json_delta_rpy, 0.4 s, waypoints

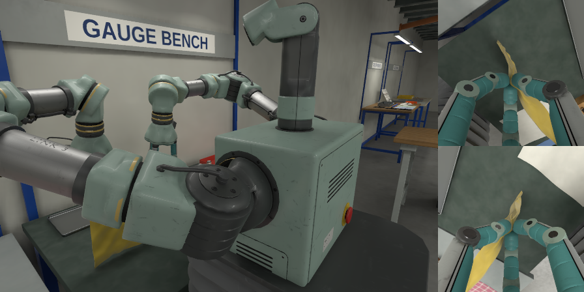R 463 -18 1096, 17 -1 -98, -98 3 -17, 4, tips 0 -9 147, 8 6 147, -9 6 147. L 469 186 1096, 17 -1 -98, 98 -3 17, 4, tips 0 10 147, 9 -6 147, -8 -6 146. Base. Camera -167 452 1372, 62 -74 -26, -77 -64 0

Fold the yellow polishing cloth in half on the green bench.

{"right": {"position": {"x": 29.8, "y": -1.3, "z": -32.0}, "rotation": {"roll": 0.1, "pitch": -1.8, "yaw": 0.0}, "grip": 0.01, "thumb": {"thumb_x": 0.0, "thumb_y": 2.7, "thumb_z": -1.3}, "index": {"index_x": 0.2, "index_y": -1.3, "index_z": -0.1}, "middle": {"middle_x": 0.6, "middle_y": -0.7, "middle_z": 0.5}}, "left": {"position": {"x": 30.3, "y": -1.3, "z": -31.8}, "rotation": {"roll": -0.4, "pitch": -1.9, "yaw": 0.0}, "grip": 0.02, "thumb": {"thumb_x": 0.0, "thumb_y": -1.9, "thumb_z": -0.8}, "index": {"index_x": 0.2, "index_y": 0.7, "index_z": 0.2}, "middle": {"middle_x": 0.2, "middle_y": 0.7, "middle_z": 0.4}}}
